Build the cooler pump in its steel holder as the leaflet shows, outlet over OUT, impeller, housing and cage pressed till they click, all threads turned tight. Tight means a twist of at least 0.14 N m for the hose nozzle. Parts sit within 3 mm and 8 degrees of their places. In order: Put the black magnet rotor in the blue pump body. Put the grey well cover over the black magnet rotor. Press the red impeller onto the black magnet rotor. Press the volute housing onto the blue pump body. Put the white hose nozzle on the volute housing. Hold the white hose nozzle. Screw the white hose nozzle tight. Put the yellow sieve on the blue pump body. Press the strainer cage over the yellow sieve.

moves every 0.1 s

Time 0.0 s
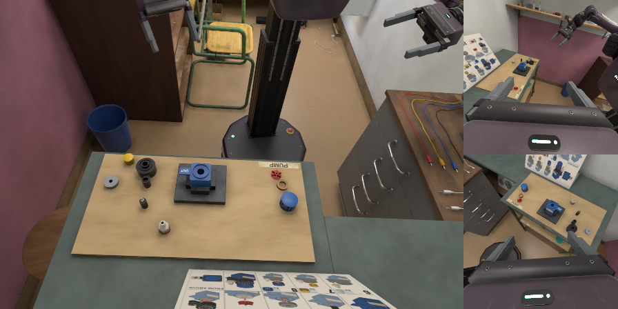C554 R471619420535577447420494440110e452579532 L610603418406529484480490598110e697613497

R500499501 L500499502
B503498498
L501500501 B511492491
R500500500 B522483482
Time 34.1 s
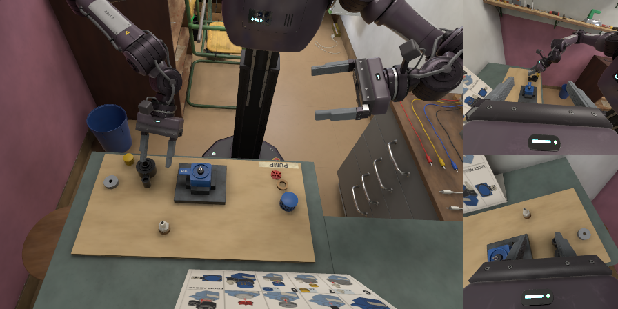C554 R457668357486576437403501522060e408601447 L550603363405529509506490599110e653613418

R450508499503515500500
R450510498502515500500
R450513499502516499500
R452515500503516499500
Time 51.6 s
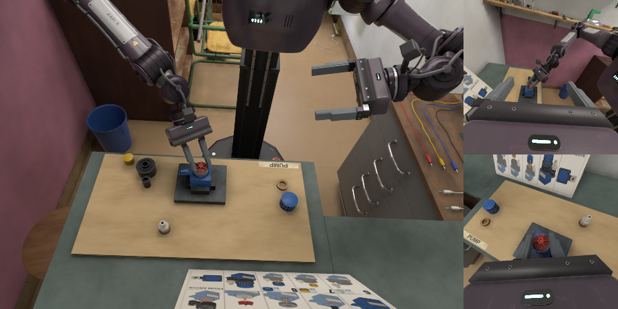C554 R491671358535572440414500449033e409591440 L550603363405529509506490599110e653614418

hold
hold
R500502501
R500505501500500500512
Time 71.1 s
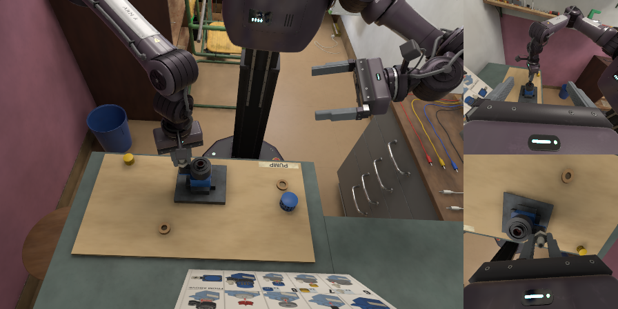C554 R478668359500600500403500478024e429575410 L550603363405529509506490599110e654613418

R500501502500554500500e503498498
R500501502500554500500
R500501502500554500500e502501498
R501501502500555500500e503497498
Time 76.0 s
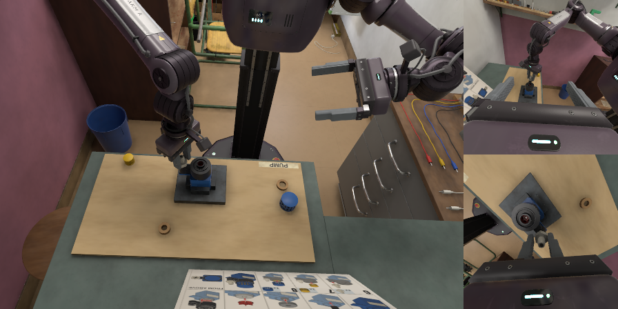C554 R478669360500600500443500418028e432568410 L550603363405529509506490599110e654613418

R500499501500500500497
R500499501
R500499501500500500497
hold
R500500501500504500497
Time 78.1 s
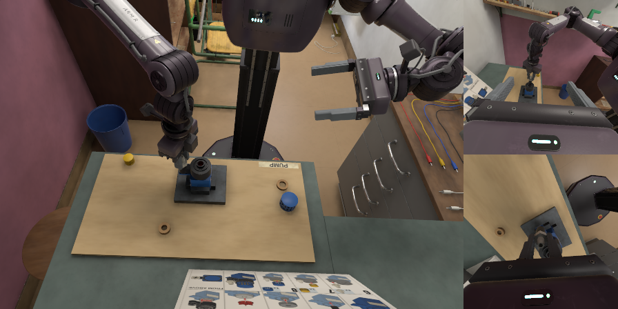C554 R478669360500600500550500586025e429575410 L550603363405529509506490599110e654613418

R500500501500555499500
R501500501500554500500e501502498
R501500501500555500500e503497498
R501500501500552500510
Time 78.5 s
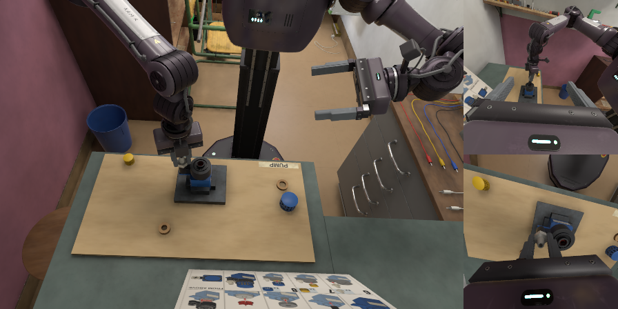C554 R478669360500600500598500520025e429574410 L550603363405529509506490599110e654613418

R500500501500532500500
hold
hold
hold
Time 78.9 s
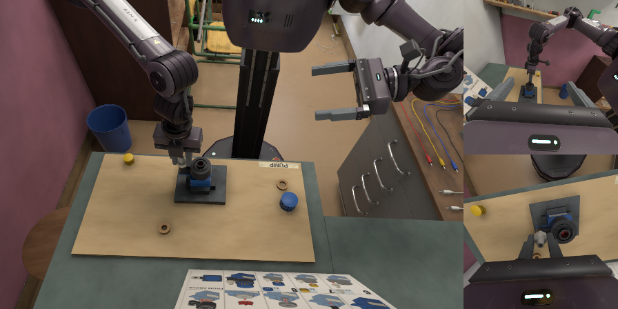C554 R478669360500600500600500492034e429576410 L550603363405529509506490599110e653613418

R500499502
hold
hold
hold
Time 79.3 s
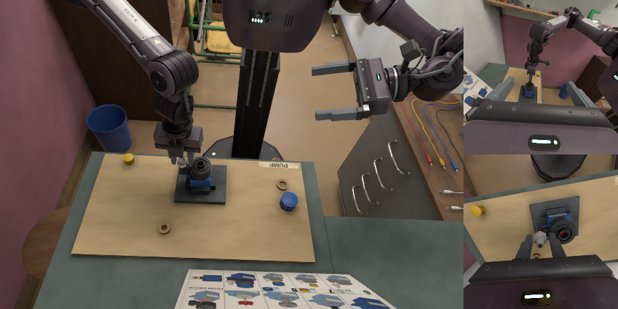C554 R478669360500600500600500493035e429575410 L550603363405529509506490599110e654613418

R499500501500478500500e502495499
R500500501500456500500
R500499501500448500500e505491498
R500499501500447500500
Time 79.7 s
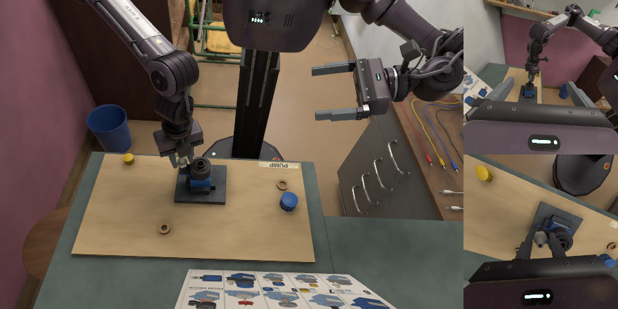C554 R478669360500600500585500553035e430573410 L550603363405529509506490599110e654613418

R500499501500447500500e505490499
R500499501500447500500
R499499501499447500500
R499499502500448500500
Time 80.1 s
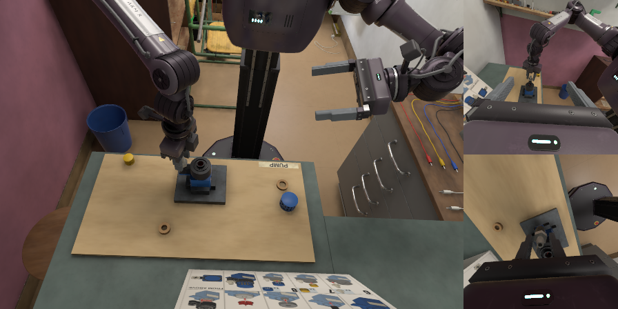C554 R478669360500600500520500598035e432569410 L550603363405529509506490599110e653614418

R499499501500448500500
R500500501500448500500
R500500501500447500500e500504498
R500499501500447500500
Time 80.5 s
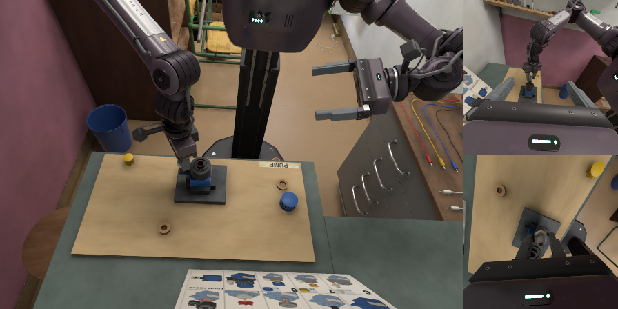C554 R478669360500600500444500583035e432568410 L550603363405529509506490599110e653613418

R499500501500448500500e499503499
R499499501500447500500
R499499502500447500500
R500499502500447500500e500502499
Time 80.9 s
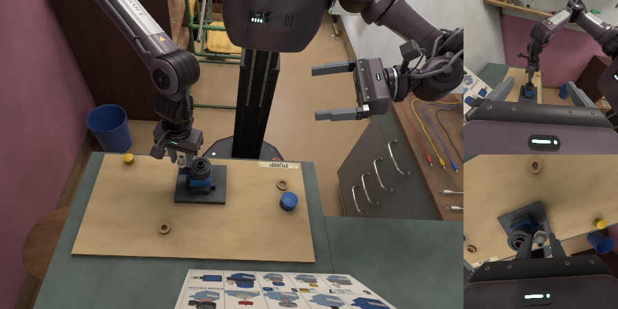C554 R478669360500600500401499517035e433567410 L550603363405529509506490599110e654613418

R501499501500447499500
R500500501500448499500e500503499
R499500501499447500500
R499500501499447500500
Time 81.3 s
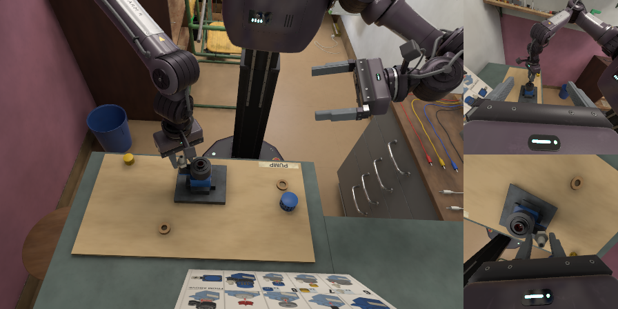C554 R478669360500600500420500440035e432568410 L550603363405529509506490599110e654613418

R500499501500447500500e501502498
R500499501500448500500
R499500501500448500500e501503498
R499499501500447500500e501503498
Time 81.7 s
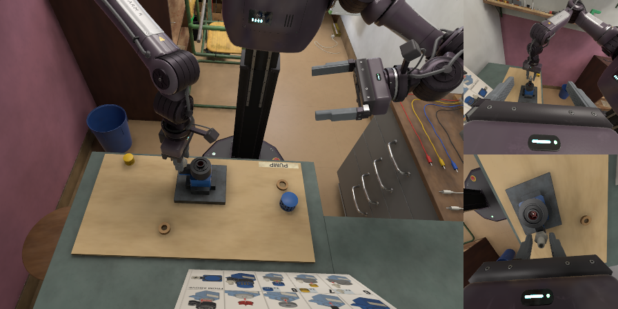C554 R478669360500600500487500401035e432568410 L550603363405529509506490599110e654613418

R500499501500447500500
R500499502500451500500
R500499502500470500500
R500499501500489500500
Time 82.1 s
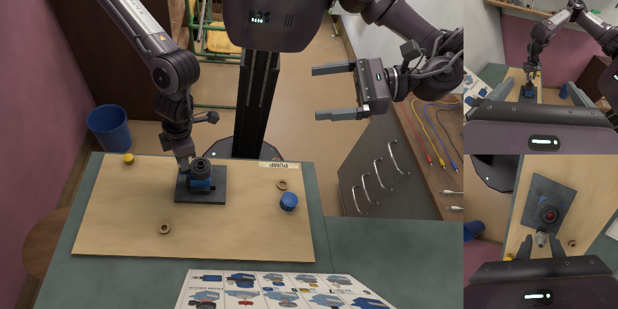C554 R478669360500600500543500410035e433566410 L550603363405529509506490599110e653613418

R499500501
R499500501500501500497
hold
hold
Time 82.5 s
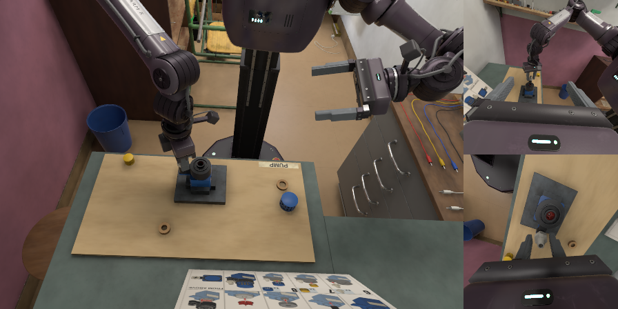C554 R478669360500600500543500410034e433566410 L550603363405529509506490599110e654613418

hold
R500499501500500500497
hold
R500499501500500500497
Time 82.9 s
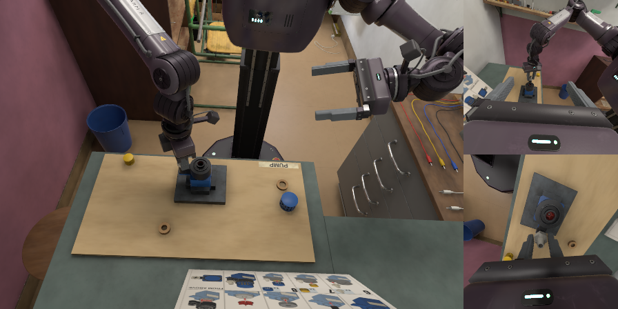C554 R478669360500600500543500410026e433566410 L550603363405529509506490599110e654613418

hold
R499500502499500500497
hold
R499500501500503500497
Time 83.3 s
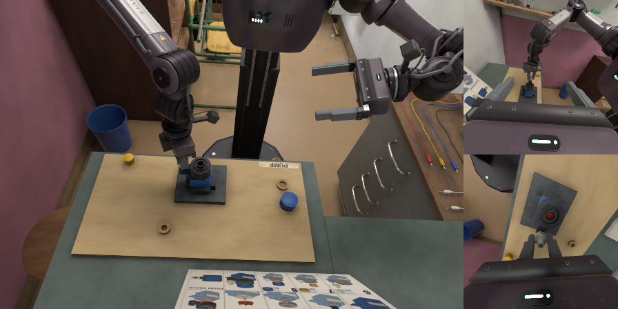C554 R478669360500600500542500409025e433566410 L550603363405529509506490599110e654613418

R499500501500522500500
R500500501500542500500
R500500501500551500500
R500500501500553500500e497508499
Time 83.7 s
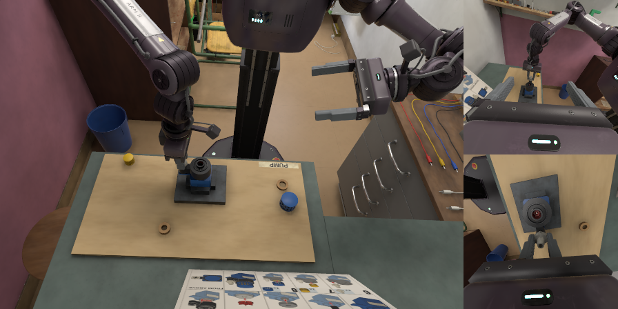C554 R478669360500600500481500402025e431570410 L550603363405529509506490599110e654613418

R500500501500553500500
R500500502500553500500
R500500502499553500500
R500500502500553500500
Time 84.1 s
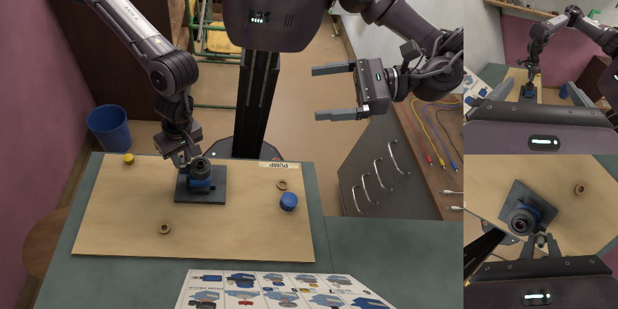C554 R478669360500600500416500446025e430574410 L550603363405529509506490599110e654613418

R500500502500553500500e500507498
R500500502500553500500e502500498
R500500502500552500500e503498498
R501500502500552500500
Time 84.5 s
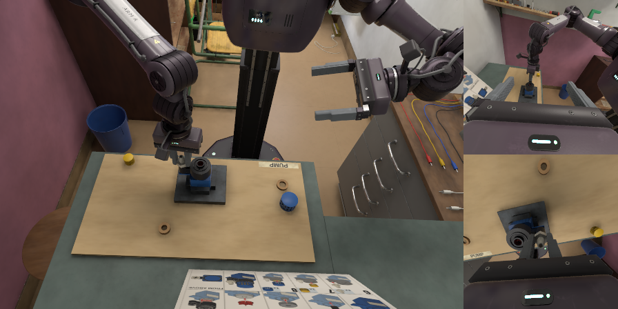C554 R478669360500600500403500523025e429575410 L550603363405529509506490599110e654613418

R501500502500553500500e502501498
R501500502500553500500e502499498
R501500502500553500500
R501500502500553500500e502500498
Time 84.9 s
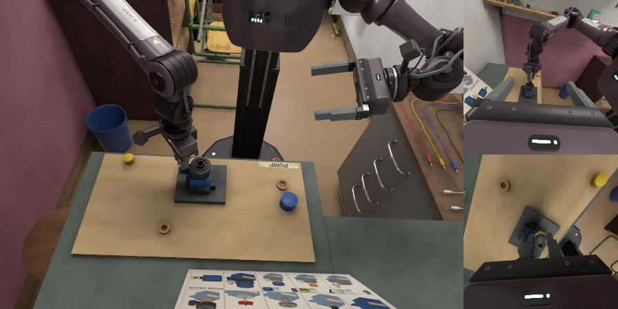C554 R477669360500600500449500586025e429576410 L550603363405529509506490599110e654613418

R501500501500552499500e504495498
R502500501500552499500
R502500501500553500500e503500497
R502500501500553500500
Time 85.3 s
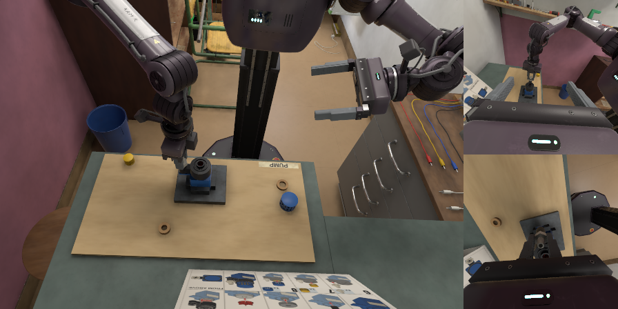C554 R477669360500600500527500596025e429575410 L550603363405529509506490599110e654613418

R502500501500552500500e501504498
R501500501500553499500e502498499
R501500501500553499500
R501500501500553500500e501503498
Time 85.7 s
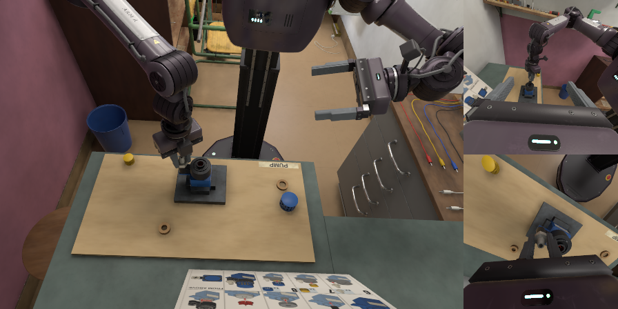C554 R477669360500600500588500547025e429575410 L550603363405529509506490599110e653613418

R501500501500553500500e503497498
R501500501500549500510
R501500500500530500500
hold
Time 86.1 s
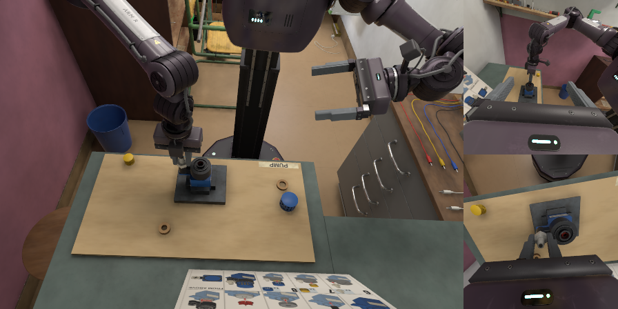C554 R478669360500600500600500492025e429576410 L550603363405529509506490599110e653613418

hold
R500500501500500500500
hold
R500499502
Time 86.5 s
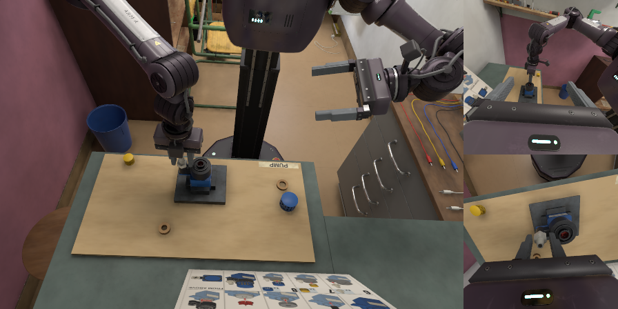C554 R478669360500600500600500492035e429576410 L550603363405529509506490599110e654613418

hold
hold
R499499501
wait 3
R500500501500478500500e502495499
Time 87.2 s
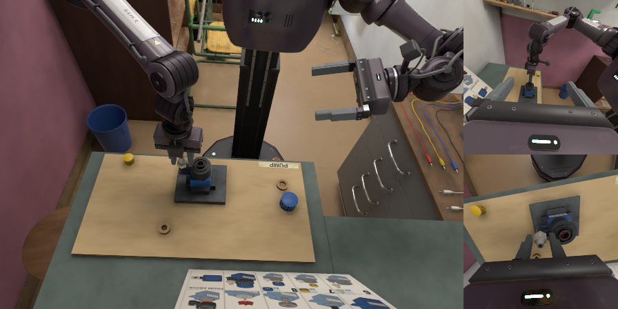C554 R478669360500600500600500492035e429576410 L550603363405529509506490599110e654613418

R500500501500455500500
R500499501500448500500e504490499
R500499501500448500500
R499499501500447500500e505490499
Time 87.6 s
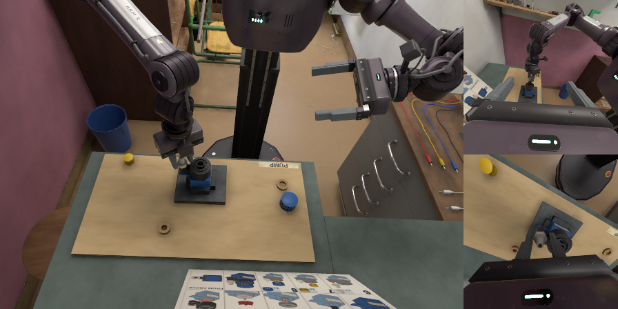C554 R478669360500600500579500561035e431572410 L550603363405529509506490599110e654613418

R499499502500447500500
R500499501500447500500
R500500501500447500500
R500499501500447499500
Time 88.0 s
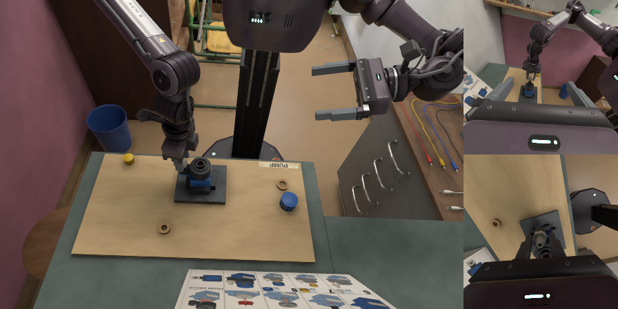C554 R478669360500600500511500599035e432568409 L550603363405529509506490599110e653614418

R500499502500447500500e501500499
R499499501499447500500e499505499
R499500501500448500500
R499500501500448500500e502500498
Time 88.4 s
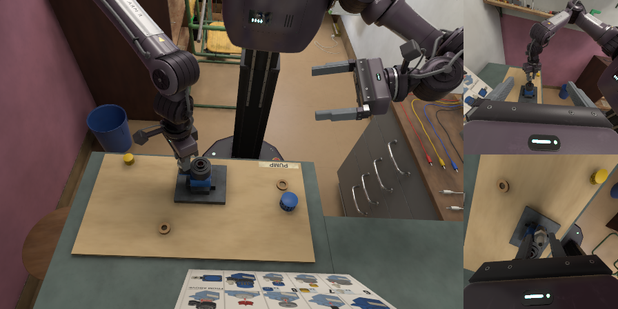C554 R478669360500600500436500577035e432568410 L550603363405529509506490599110e653614418

R500499501500447500500
R500499502500447500500e501500499
R500499502500447500500e499504499
R499500501500447500500
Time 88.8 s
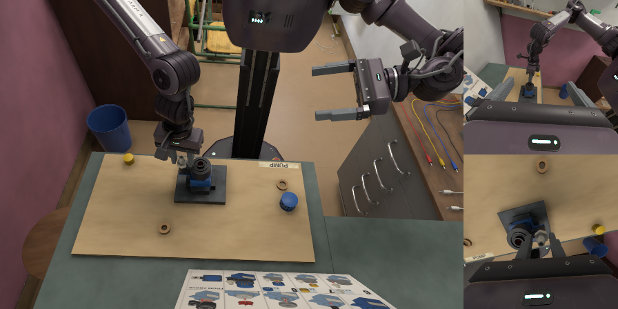C554 R478669360500600500400500506035e432568410 L550603363405529509506490599110e653613418

R499500501500448500500e501502498
R500499501500448500500
R500500501500448500500
R500499501500447499500e500502499
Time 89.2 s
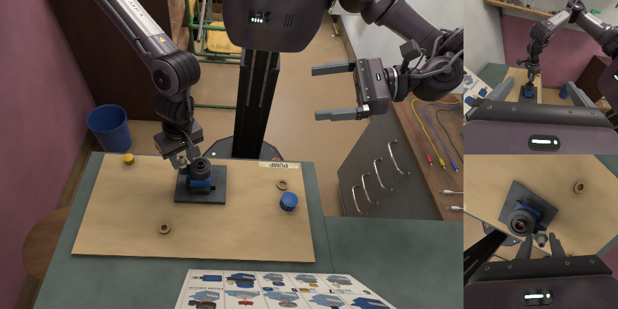C554 R478669360499600500426500433035e433567409 L550603363405529509506490599110e654613418

R500499501500447499500
R499500501500448500500e500503499
R499500501500447500500
R499499502500447500500
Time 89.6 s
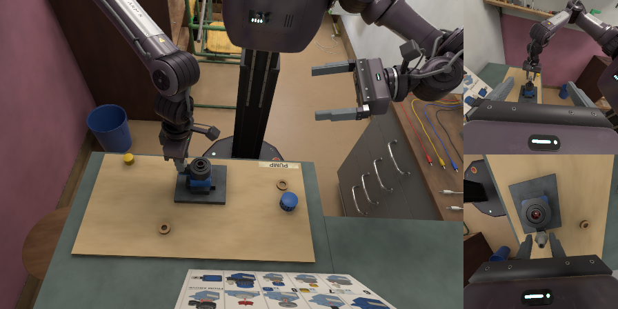C554 R478669360500600500497500400035e432568410 L550603363405529509506490599110e653614418

R500499501499451500500
R500499501500470500500
R500499502500490500500
R500499501
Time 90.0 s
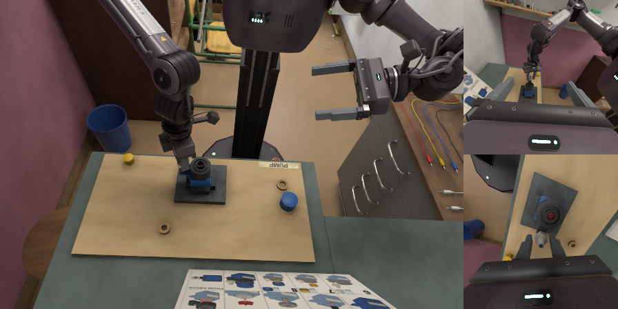C554 R478669360500600500543500410035e433566410 L550603363405529509506490599110e653614418

R499500501500500500497
hold
hold
R500499501
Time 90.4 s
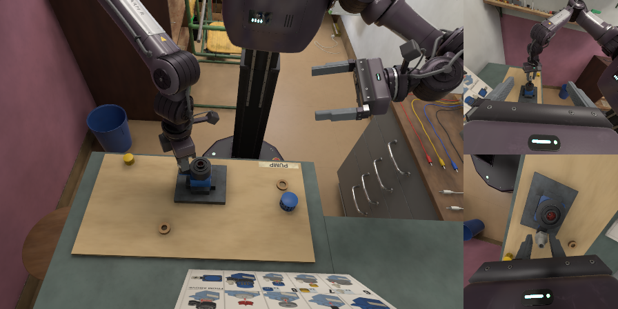C554 R478669360500600500543500410032e433566410 L550603363405529509506490599110e653614418

R500499501500500500497
hold
R499499501500500500497
hold
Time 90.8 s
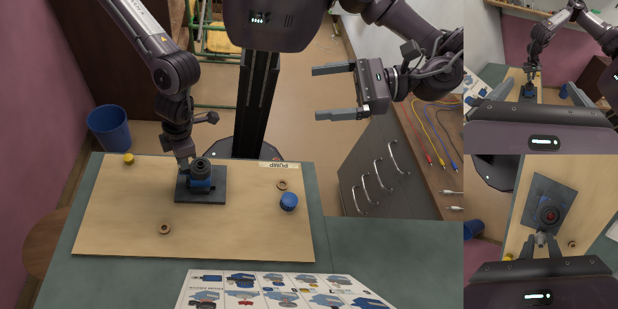C554 R478669360500600500543500410026e433566410 L550603363405529509506490599110e653614418

R499500501500500500497
hold
R500500501499504500497
R500500501499522500500
R500500501500541500500
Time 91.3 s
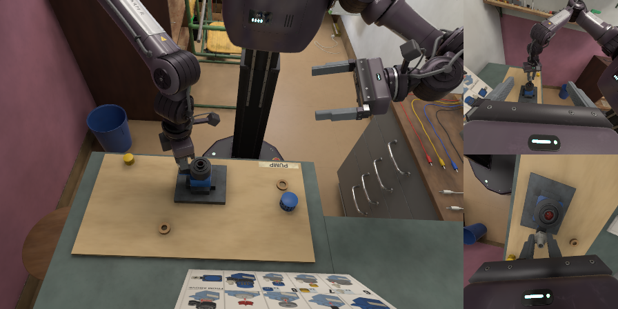C554 R478669360500600500530500405025e433567410 L550603363405529509506490599110e653614418

R500500501500549499500
R500500502500551500500
R500500502500551500500
R500500502500551500500e498507499
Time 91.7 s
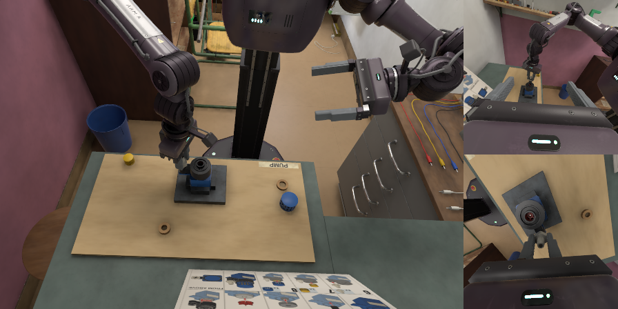C554 R478669360500600500456500410025e431572410 L550603363405529509506490599110e653614418

R500500502500551500500
R500500501500551500500
R500500502499551500500
R500500502499550500500
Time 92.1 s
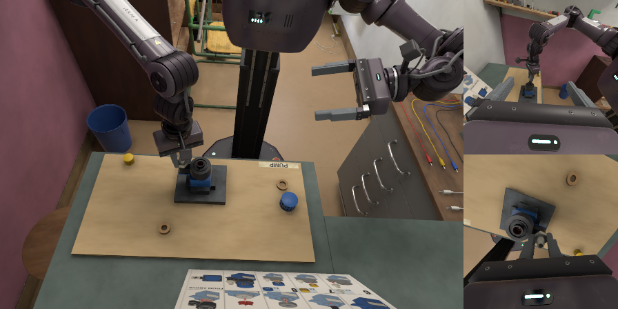C554 R478669360500600500405500468025e429575410 L550603363405529509506490599110e653614418

R500500502500550500500e502499498
R500500502500551499500e505496497
R501500502500551500500
R501500502500551500500e502500498
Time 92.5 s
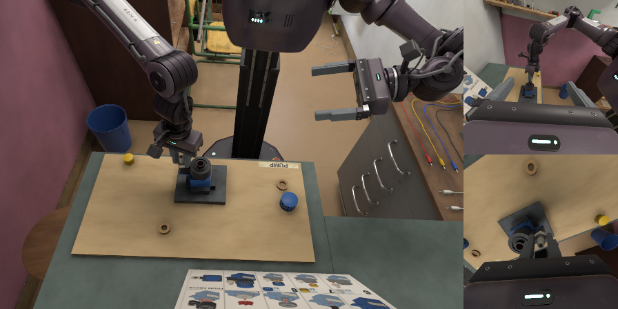C554 R477669360500600500410500543025e429576410 L550603363405529509506490599110e654613418

R501500502500551499500
R501500502500551500500e501503498
R501500501500551500500e504497497
R501500501500551500500
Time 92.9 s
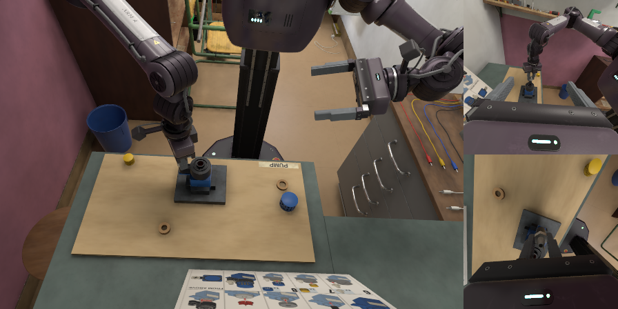C554 R477669360500600500466500594025e429575410 L550603363405529509506490599110e654613418

R502500501500551499500e501504498
R501500501500549499500e503498498
R501500501500544500500
R502500501500537500500e502502498
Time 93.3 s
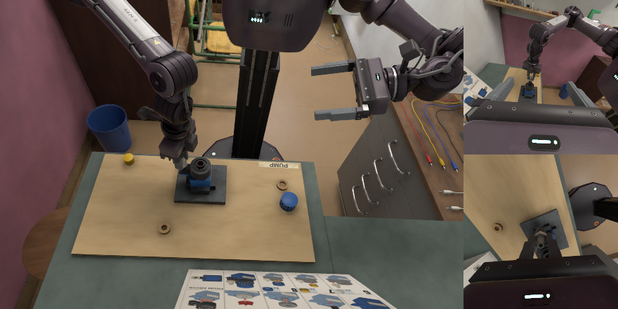C554 R477669360500600500537500593025e429575410 L550603363405529509506490599110e654613418

R501500501500528499500
R501499501500520499500
R501499500500512500500
R501500501500505500507
